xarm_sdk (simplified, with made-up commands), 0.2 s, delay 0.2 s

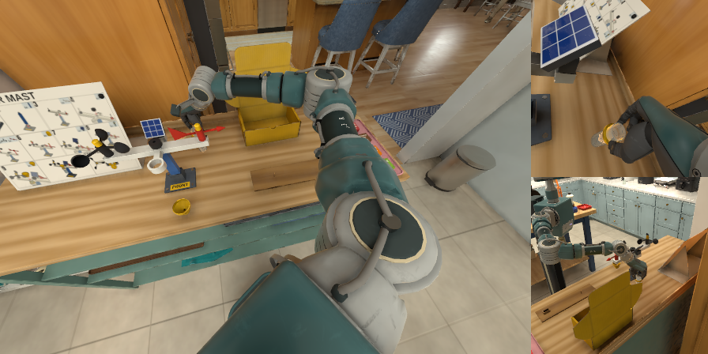R 666 -219 103, 0 1 -100, 96 26 1, 16, tips 15 23 124, 15 64 125, 7 44 72, -10 40 63, -21 39 57. Base. Head -44 56. Camera 106 -54 560, 40 -38 -83, -69 -73 0
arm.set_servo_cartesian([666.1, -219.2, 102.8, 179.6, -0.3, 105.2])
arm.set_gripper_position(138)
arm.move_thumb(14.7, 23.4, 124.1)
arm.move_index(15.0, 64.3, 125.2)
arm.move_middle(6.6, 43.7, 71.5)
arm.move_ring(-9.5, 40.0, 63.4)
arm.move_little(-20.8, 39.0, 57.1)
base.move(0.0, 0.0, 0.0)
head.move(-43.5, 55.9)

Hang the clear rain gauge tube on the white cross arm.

arm.set_servo_cartesian([666.2, -219.2, 109.5, 179.6, -0.3, 105.2])
arm.set_gripper_position(6)
arm.move_thumb(15.8, 38.8, 120.5)
arm.move_index(16.9, 51.3, 121.1)
arm.move_middle(6.7, 43.8, 66.7)
arm.move_ring(-9.5, 40.0, 59.7)
arm.move_little(-20.3, 39.7, 54.0)
base.move(-0.3, 0.0, 0.0)
head.move(-43.4, 55.8)
